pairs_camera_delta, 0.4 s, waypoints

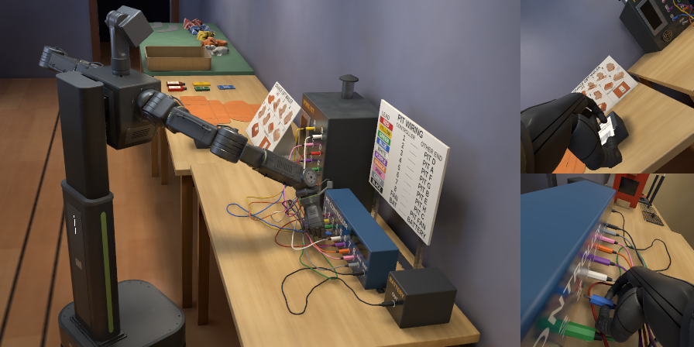R 213 207 1869, 33 76 56, 1 59 -81, 2, tips 15 28 90, 15 47 93, 6 38 52, -9 37 47, -18 35 43. L -450 -268 2508, 28 84 47, -93 35 -7, 13, tips 14 -21 90, 14 -58 91, 5 -36 62, -8 -34 56, -18 -33 50. Base. Camera 994, 5 -91 -42

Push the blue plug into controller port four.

R: position x=+5 y=-2 z=+1 rotation rx=+0.2 ry=-1.7 rz=-1.2 grip=-2 thumb thumb_x=+1 thumb_y=+9 thumb_z=-4 index index_x=+2 index_y=-9 index_z=-5 middle middle_x=+0 middle_y=+0 middle_z=+0 ring ring_x=+0 ring_y=+0 ring_z=+0 little little_x=+1 little_y=+0 little_z=+0 | L: position x=-1 y=+0 z=+0 rotation rx=+0.0 ry=+0.0 rz=-0.1 grip=-1 thumb thumb_x=+0 thumb_y=+0 thumb_z=+0 index index_x=-1 index_y=+0 index_z=+0 middle middle_x=+0 middle_y=+0 middle_z=+0 ring ring_x=+0 ring_y=+0 ring_z=-1 little little_x=+0 little_y=+0 little_z=-1 | base forward=+0 left=+0 turn_left=+0.0
